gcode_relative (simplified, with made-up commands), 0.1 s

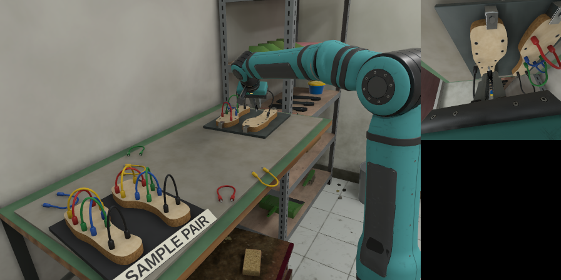R 624 -409 112, 13 -58 -80, 97 23 -1, 10. Camera 47 670 490, 56 -73 -39, -81 -58 -6

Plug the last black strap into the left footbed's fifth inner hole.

G91 G1 X4.6 Y-24.3 Z-1.1 A-1.9 B-0.7 C-0.1 S0.0
